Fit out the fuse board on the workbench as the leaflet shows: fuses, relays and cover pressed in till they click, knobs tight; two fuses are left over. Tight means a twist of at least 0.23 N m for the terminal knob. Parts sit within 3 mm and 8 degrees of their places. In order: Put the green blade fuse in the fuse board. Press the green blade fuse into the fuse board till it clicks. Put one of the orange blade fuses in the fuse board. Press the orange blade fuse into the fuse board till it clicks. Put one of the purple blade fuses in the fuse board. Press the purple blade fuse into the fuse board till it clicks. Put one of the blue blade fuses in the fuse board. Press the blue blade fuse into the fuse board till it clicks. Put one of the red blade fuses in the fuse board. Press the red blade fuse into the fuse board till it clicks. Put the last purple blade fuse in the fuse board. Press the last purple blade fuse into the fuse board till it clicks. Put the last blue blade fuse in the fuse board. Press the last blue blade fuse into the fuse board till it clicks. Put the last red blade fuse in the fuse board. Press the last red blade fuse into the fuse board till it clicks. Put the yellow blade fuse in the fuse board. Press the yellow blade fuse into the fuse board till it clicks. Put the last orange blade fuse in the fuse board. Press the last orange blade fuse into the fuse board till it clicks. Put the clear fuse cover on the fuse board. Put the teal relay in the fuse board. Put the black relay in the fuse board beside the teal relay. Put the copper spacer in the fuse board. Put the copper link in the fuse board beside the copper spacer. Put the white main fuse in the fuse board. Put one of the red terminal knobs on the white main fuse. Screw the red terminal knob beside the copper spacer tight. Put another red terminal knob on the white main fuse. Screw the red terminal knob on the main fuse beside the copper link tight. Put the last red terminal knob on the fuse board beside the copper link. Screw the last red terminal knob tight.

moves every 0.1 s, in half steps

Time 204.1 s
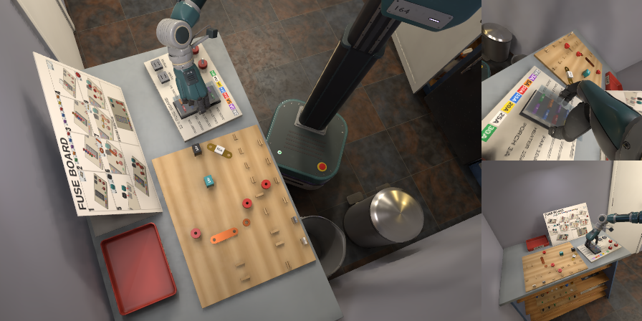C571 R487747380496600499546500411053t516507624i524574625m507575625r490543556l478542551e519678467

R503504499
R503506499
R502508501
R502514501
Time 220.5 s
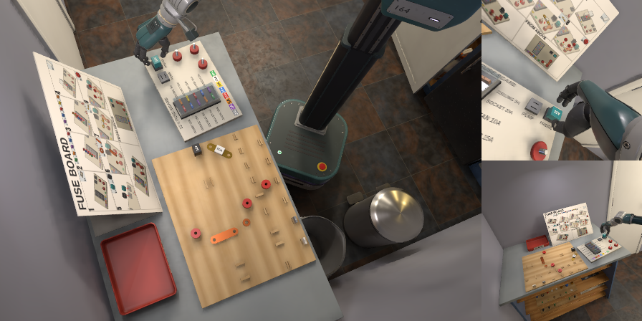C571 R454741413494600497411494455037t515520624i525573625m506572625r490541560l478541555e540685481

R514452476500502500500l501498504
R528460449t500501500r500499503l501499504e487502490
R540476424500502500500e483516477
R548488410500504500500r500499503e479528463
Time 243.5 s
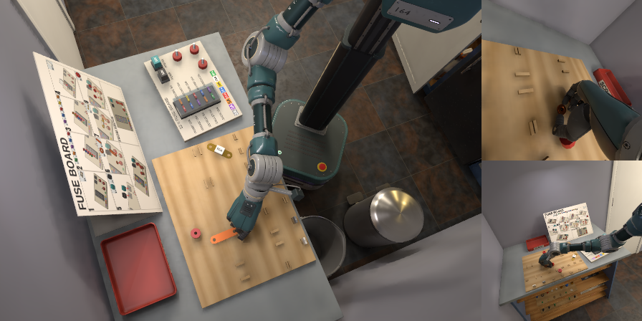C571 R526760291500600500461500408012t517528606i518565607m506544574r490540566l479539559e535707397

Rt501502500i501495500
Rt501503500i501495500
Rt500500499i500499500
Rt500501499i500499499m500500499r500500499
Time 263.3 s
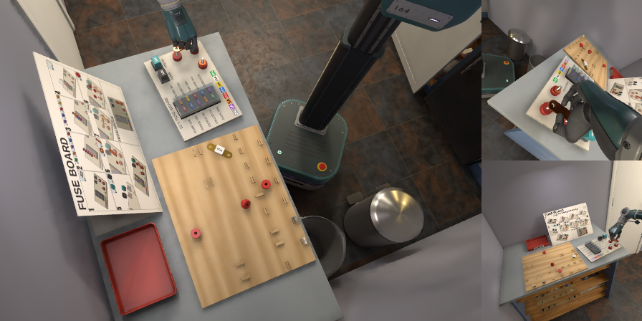C571 R478745426498600500551501414009t517530607i518562608m506545563r490543556l478541551e535681481

R500500488500492500500
hold
hold
hold
hold
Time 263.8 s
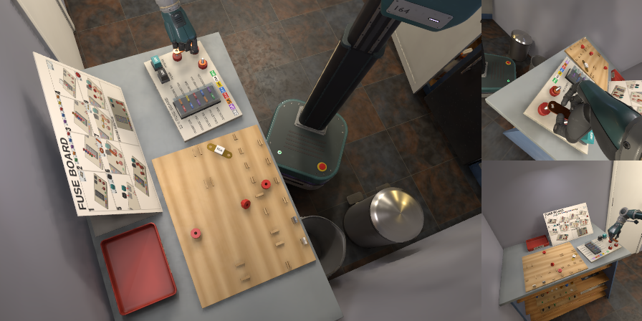C571 R478745426498600500553501415009t517530607i518562608m506545562r489543556l478541551e534681480

hold
R503502499500502500500
R505506498
R505506498
R504504497
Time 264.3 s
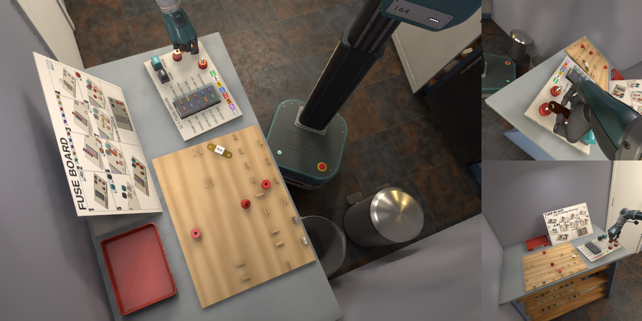C571 R478746426498600500552500415009t517530607i518562608m506545562r489543556l478541551e534682480

R504502497500494500500
R504502497500490500500
R503500499500496500500
R501500498500506500500
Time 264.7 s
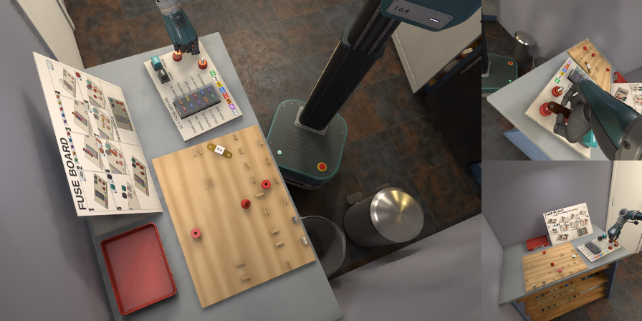C571 R478747425498600499555500417009t516530607i518562608m506545562r489543556l478541551e534682479

R500500500500514500500
R500500500500516500500
R502500501500506500500
R503500499500496500500
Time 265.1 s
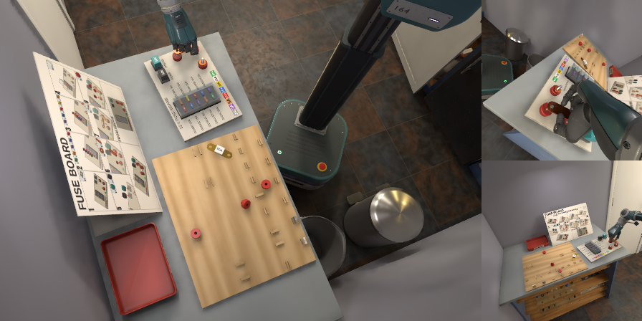C571 R478747426499600499548500412009t516530607i518562608m506545562r489543556l478541551e535683480

R502504497500492500500
R502506497
hold
hold
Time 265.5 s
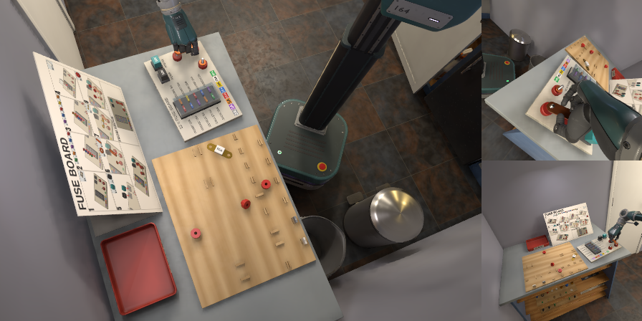C571 R478748426499600499551500414009t516530607i518562608m506545562r489543556l478541551e535683479

Rt502508496
hold
hold
R501498498503500495500
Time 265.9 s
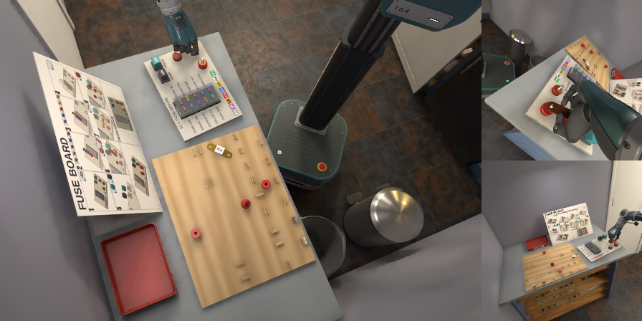C571 R478748426499600499551500414009t517530607i518562608m506545562r489543556l478541551e535683479

R501494498507500488500
R499494497509500484500
R499494497509500484500
R501494498505496491500
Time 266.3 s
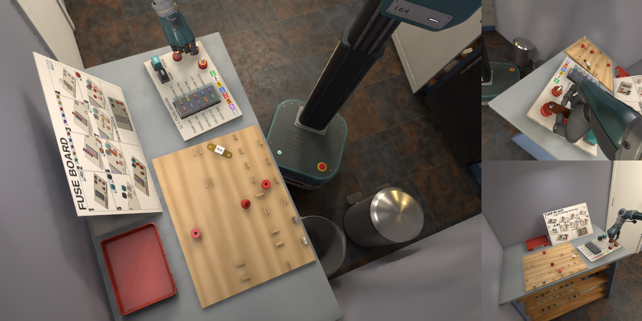C571 R478747426509600504551499414009t518530607i518562608m506545562r489543556l478541551e530681476

R504496497502492497500
R504500497500488500500
R504500497500490500500
R504500497500498500500
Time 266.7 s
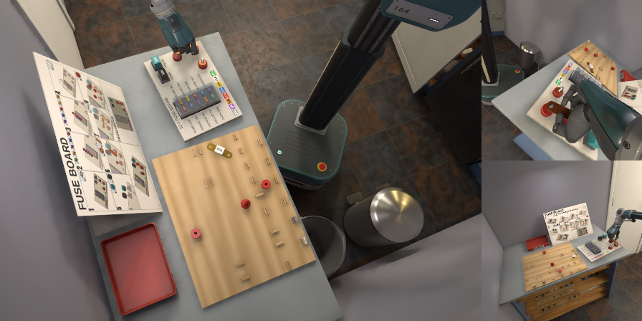C571 R478747425510599506557499418009t518530607i518562608m506545562r489543556l478541551e527680475

R503500499500504500500e497496501
R502500501500510500500
R502498501500514500500
R502498501500514500500
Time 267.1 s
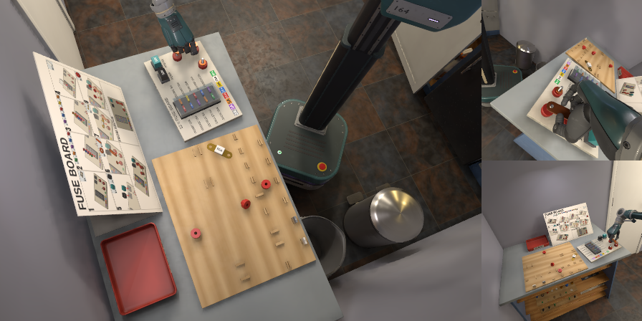C571 R478747426510599505552499415009t518530607i518562608m506545562r489543556l478541551e528680476

R502498501500514500500
R500500500502512501500
R500500500502510501500
R503500499500502500500
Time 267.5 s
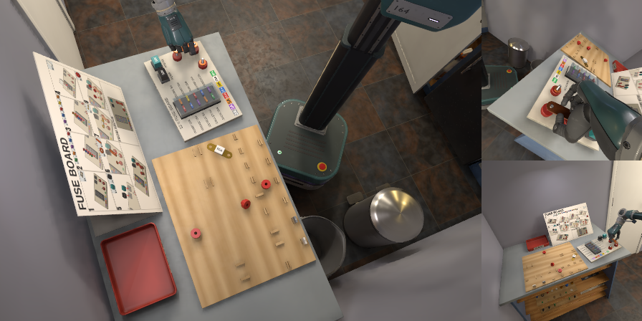C571 R478747426510599504544499410009t518530607i518562608m506545562r489543556l478541551e530681477

R504498497500494500500
R504500497500490500500
R504500497500488500500
R504502497
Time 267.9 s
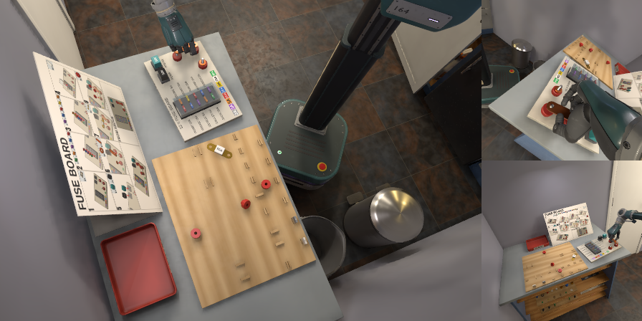C571 R478748426510599505550499413009t518530607i518562608m506545562r489543556l478541551e529681476

R504504497500496500500
R504504497
hold
hold
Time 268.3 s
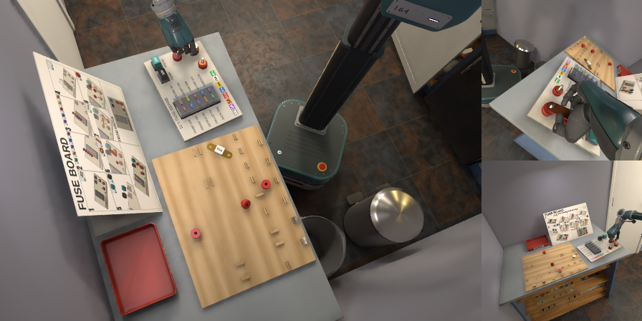C571 R478748426510599505551499414009t518530607i518562608m506545562r489543556l478541551e529681476

R502498497502500497500
R502496497504502493500
R501494498505502491500
R501494498506504490500
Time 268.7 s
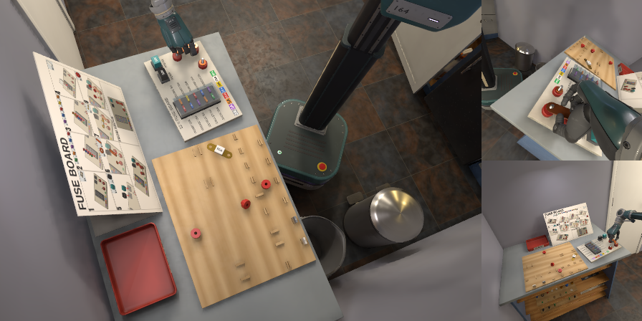C571 R478748426515599507550499414009t518530607i518562608m506545562r489543556l478541551e527680475

R501494498508504491500
R501494498508504491500
R501496498
hold
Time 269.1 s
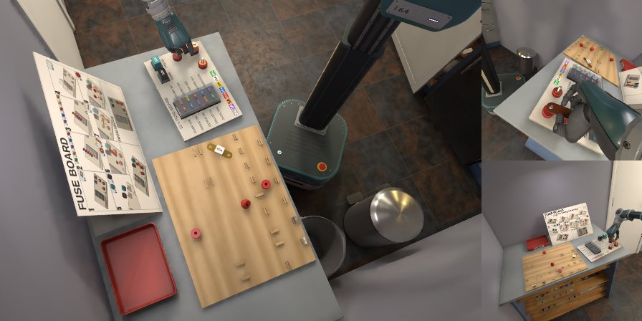C571 R478747426521597511548499412009t518530607i518562608m506545562r489543556l478541551e524679473

hold
hold
hold
R503500499
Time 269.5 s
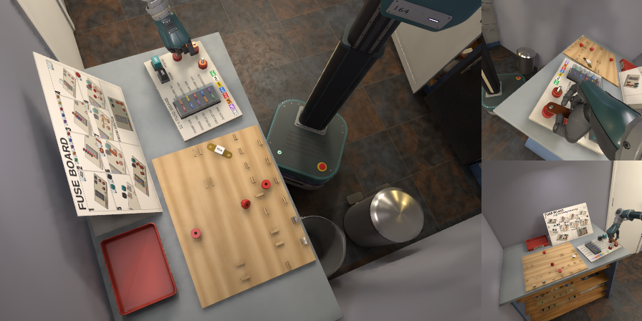C571 R478747426521597511548499412009t518530607i518562608m506545562r489543556l478541551e524679473

R503502499
hold
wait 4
R502496497
R502492497
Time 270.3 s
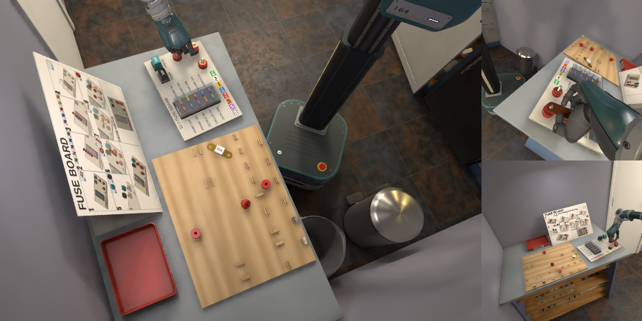C571 R478748426521597511548499412009t518530608i518562608m506545562r489543556l478541551e524680472

R501488498
R503486499
R503486499
R501488498
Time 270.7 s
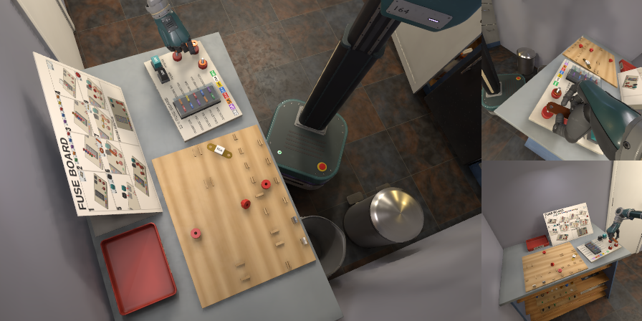C571 R478745426521597511548499412009t518530607i518562608m506545562r489543556l478541551e524679473

R499492497
R496496495
R494500494
R496502495
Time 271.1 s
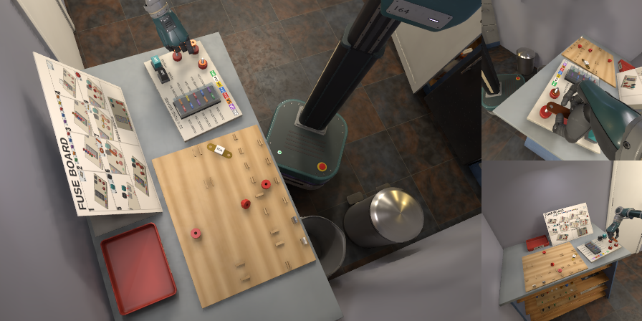C571 R477744425521597511548499412009t518530607i518562608m506545562r489543556l478541551e523679472

R499506497
R503508499
R503506499
R503504499
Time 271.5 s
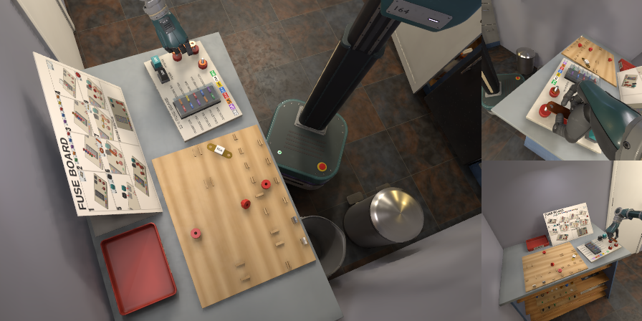C571 R476746425521597511548499412009t518530607i518562608m506545562r489543556l478541551e523679472

R503504499
hold
hold
hold
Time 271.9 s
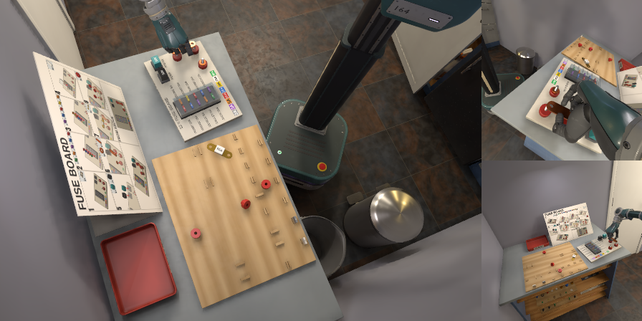C571 R476746425521597511548499412009t518530607i518562608m506545562r489543556l478541551e523679471

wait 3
R504502500
R507502504
R509502505
R510502503
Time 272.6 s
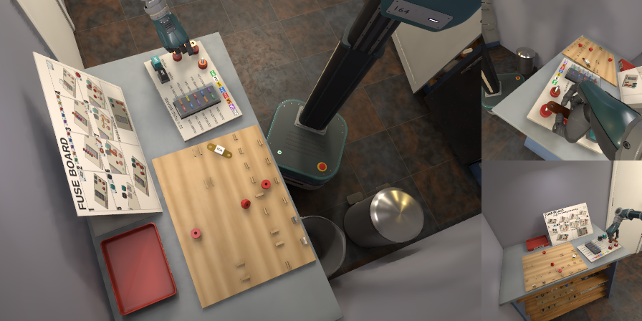C571 R477746425521597510548499412009t518530607i518562608m506545562r489543556l478541551e523679472

R510504503
R508504502500502500500
R505504503500504500500
hold
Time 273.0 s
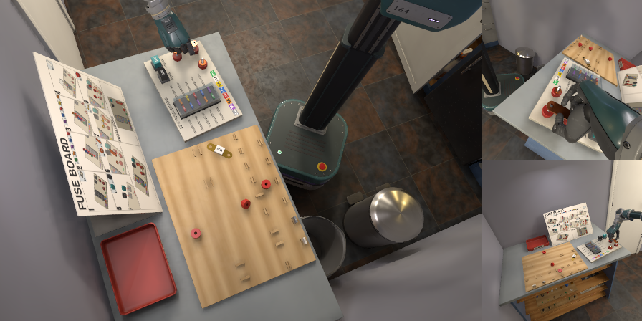C571 R478747426521597510547499412009t518530607i518562608m506545562r489543556l478541551e525680473

R503498499500498500500t499509495i501492496
R504498497500494500500
hold
R501500498500500500500
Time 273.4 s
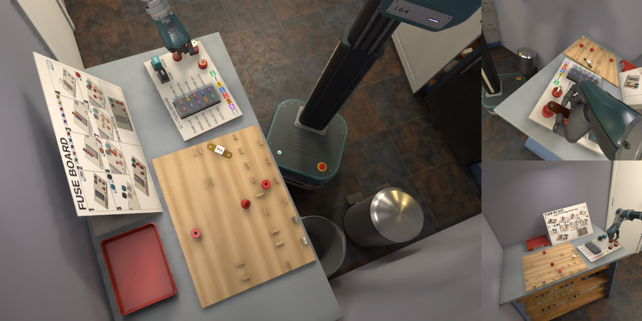C571 R478747426521597510549499413009t518530607i518562608m506545562r489543556l478541551e524680472

R501500498500502500500
hold
hold
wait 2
R503504499
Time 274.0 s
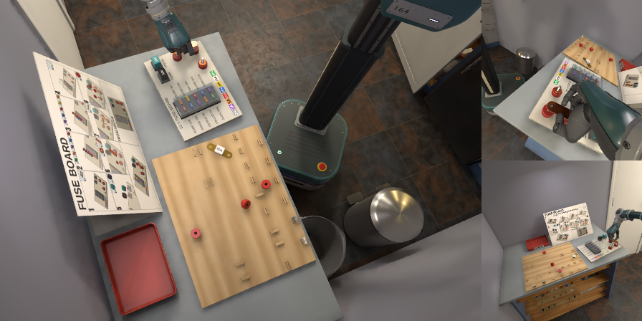C571 R478747426521597510548499412009t518530607i518562608m506545562r489543556l478541551e524680472

R502510497
R502512497
R502512497
R502512497
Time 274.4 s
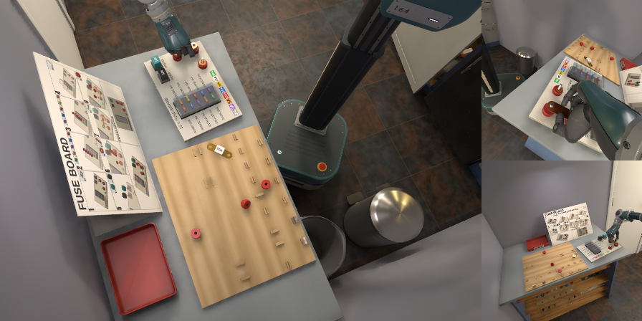C571 R478750426521597510548499412009t518530607i518562608m506545562r489543556l478541551e524681471

R502510497
R502508497
R502508497e495498493
Re492496493
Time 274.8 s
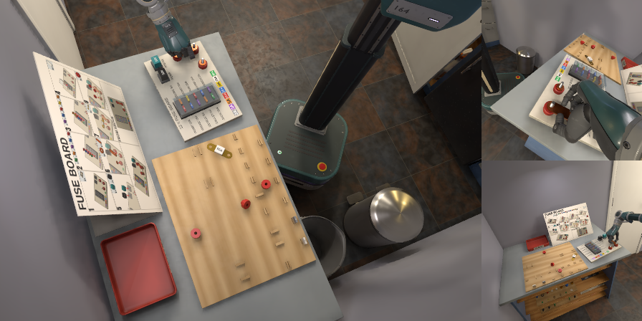C571 R478752426521597510548499412009t518530607i518562608m506545562r489543556l478541551e524681470

hold
hold
R502502497
R502504497
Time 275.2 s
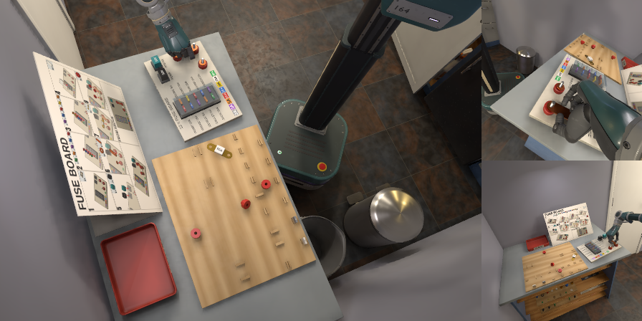C571 R478752426521597510548499412009t518530607i518562608m506545562r489543556l478541551e523681470

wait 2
Rt500504498i501496498
Rt500500501i500499500
Rt500499500i500501500
Rt500498500i500502500
Rt499497499i499503500
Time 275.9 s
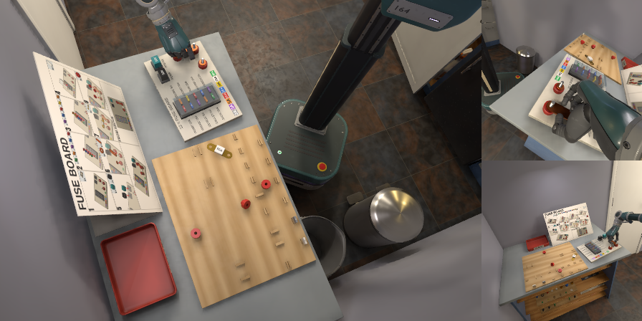C571 R478752426521597510548499412011t518528607i518563608m506545562r489543556l478541551e523681470

R503502499t499497500i499504500
Rt499493500i499507500m500499504r500498504l500499503
Rt499496500m500498507
Rm500499508r501498509l501498506
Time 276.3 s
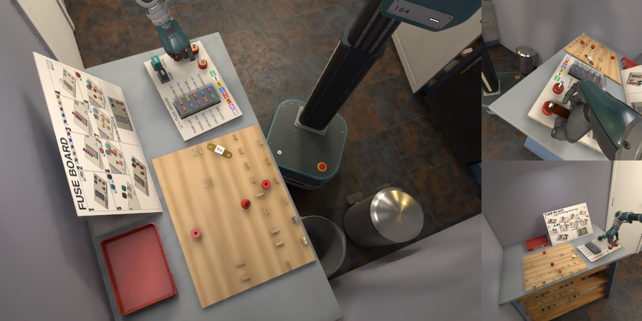C571 R477752425521597510548499412020t517522607i517570608m506544566r490542558l478540553e523681470

Rm500500506r501499509
R503500502m500500505l501500503
R505494503m500500503r500500508l500500502
R506482501r499500508l500500502
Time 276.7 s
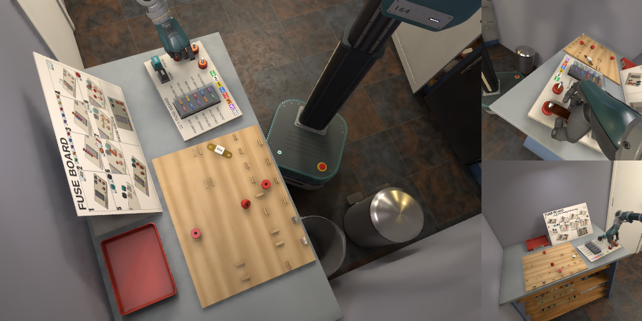C571 R477751426520597510548499412020t517522607i517571608m506543573r491540565l478539558e524681471

R504466500r499500507
R503454499r500500501
R503452499r500501497
R503456499
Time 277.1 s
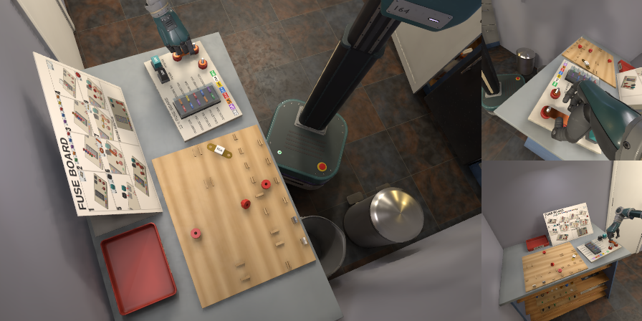C571 R478743426521597510548499412020t517522607i517571608m506543574r490540570l478539559e524678474

R503464499r500500498
R503476499r500500498
Rr500499498
R503496499
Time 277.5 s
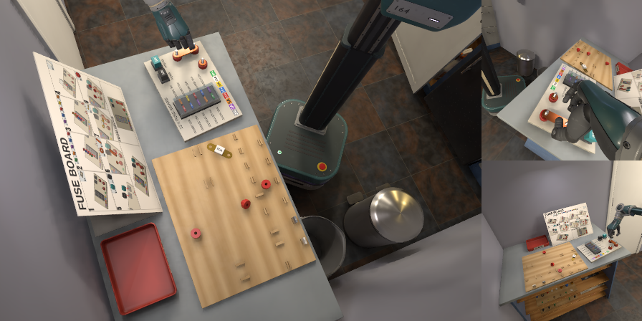C571 R478738426521597510548499412020t517522607i517571608m506543574r490541567l478539559e524676475

hold
hold
Rt500500501i500501502m500500501
Rt501495508i500508510m499501512
Rt502483516i501521516m498514535
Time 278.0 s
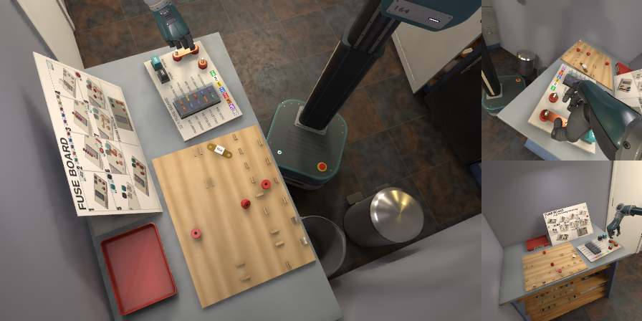C571 R478738426521597510548499412026t517519612i516577616m506543582r490540566l478539559e524676475

Rt499472515i505529513m499537546
Rt500473507i505522505m501557535
Rt498483500i506509500m502546515
Rt498492499i503504499m502527502
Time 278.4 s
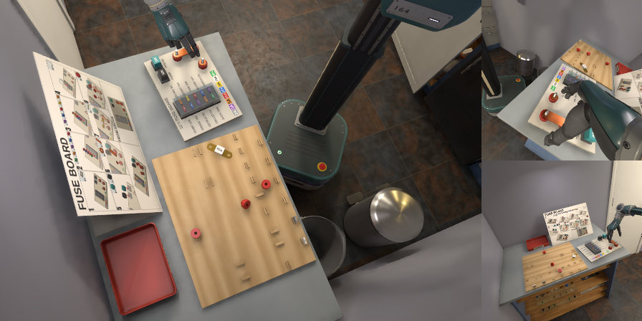C571 R478738426521597510548499412096t517490623i523603625m506600626r490540566l478539559e524676475

hold
hold
hold
R503488495500502500500t500511502i500495502m500495500
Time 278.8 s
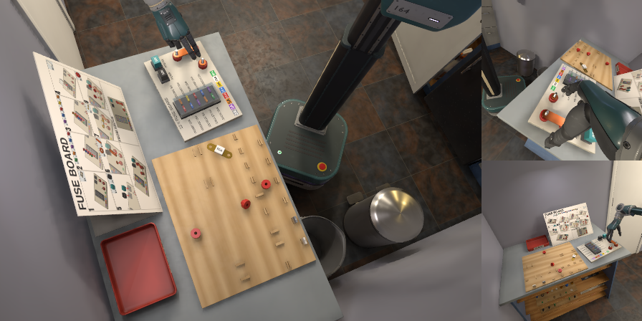C571 R478738426521597510548499412096t515488623i523606624m507606625r490540566l478539559e524676475

R506478485500504500500t500516502i500489501m500489500
R516480463501510503500t500515501i500489501m500488500
R524488440499516506500t500511500i500490500m500488500e511508504
R532494417496524507500t500510500i500490500m500488500e515516502
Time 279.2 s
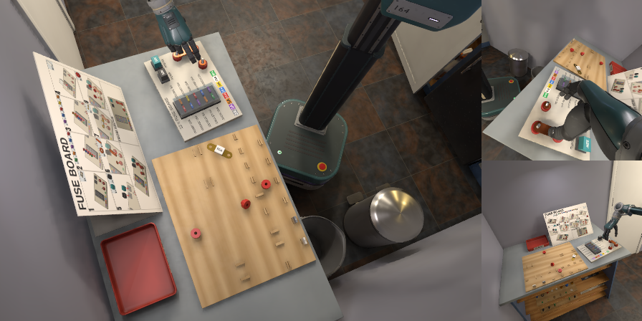C571 R481734416520598508540499408070t515506625i523591626m507590625r490540566l478539559e526677476

R536498403496530507500t500512500i500490500m500488500
R538498395496532507500t500512500i500490500m500488500
R539498393497532510500t500510500i500490500m500488500
R540498392497532510500t500502500i500489500m500495500
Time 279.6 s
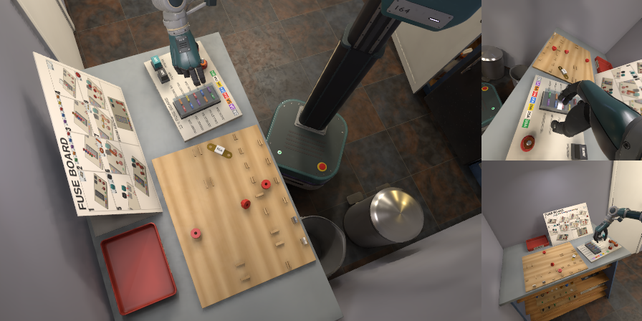C571 R489734394515599502518499402042t515520625i523578626m507575626r490540566l478539559e530682476

R540498392497532510500t500502500i500495500m500495500
R540500392497532510500m500498499e491518479
R539500393497532510500t500507499i500498499m500495499r500500499
R539498393498532508500t500502500m500499500r500501500
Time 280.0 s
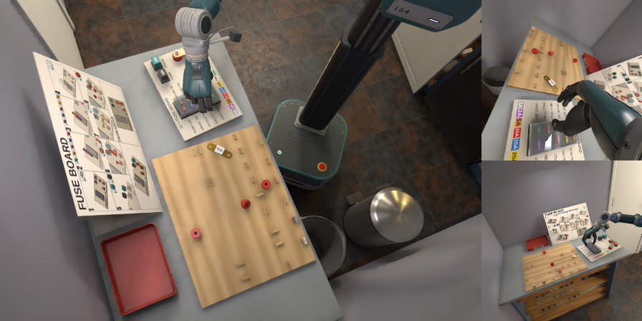C571 R496734372510599497496498400034t515523624i523573625m507571625r490540566l478539559e528686471

R540498392500534509500
R540502392499534511500t500498500r500500501
R537506397499532511500e504558422
R530526418500528509500
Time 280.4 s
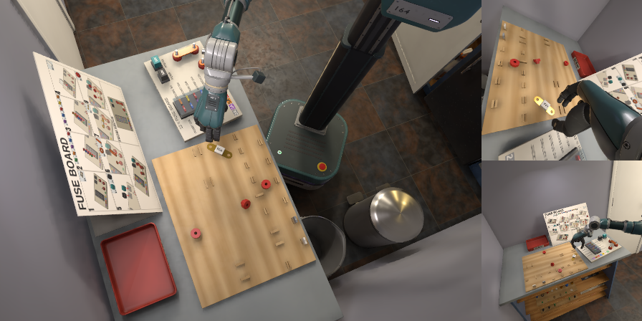C571 R504736350503600496473497404035t515522624i523572625m507571625r490540566l478539559e526695457

R522546439500524509500
R515556469501520507500
R508552491500516504500
R504542500501510503500
